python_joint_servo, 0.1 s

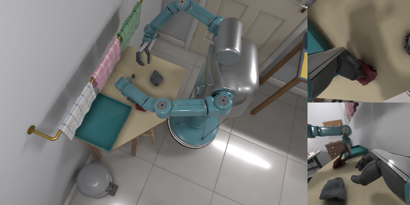R joints 105 37 -139 81 -149 -44 -71, 512 -103 891, -42 72 -55, 80 58 15, 27, tips 15 26 124, 21 67 125, 4 68 125. L joints 86 14 -89 47 91 -97 27, 508 154 840, -83 9 -55, -54 6 84, 4, tips 14 -32 125, 21 -50 126, 4 -51 126. Torso joints 258. Base. Camera 463 761 2213, -3 -41 -91, -99 -14 10
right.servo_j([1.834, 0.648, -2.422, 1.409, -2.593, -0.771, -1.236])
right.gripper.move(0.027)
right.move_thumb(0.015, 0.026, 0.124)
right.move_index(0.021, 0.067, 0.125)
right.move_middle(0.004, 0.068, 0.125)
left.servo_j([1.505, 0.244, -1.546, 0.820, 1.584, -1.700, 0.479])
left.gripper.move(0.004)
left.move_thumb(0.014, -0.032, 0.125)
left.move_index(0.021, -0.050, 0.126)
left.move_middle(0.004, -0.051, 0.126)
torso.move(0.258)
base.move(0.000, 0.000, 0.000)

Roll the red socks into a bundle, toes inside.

right.move_thumb(0.015, 0.025, 0.124)
left.servo_j([1.501, 0.206, -1.549, 0.735, 1.585, -1.712, 0.443])
left.gripper.move(0.000)
left.move_thumb(0.016, -0.047, 0.121)
left.move_index(0.020, -0.041, 0.122)
left.move_middle(0.005, -0.047, 0.123)
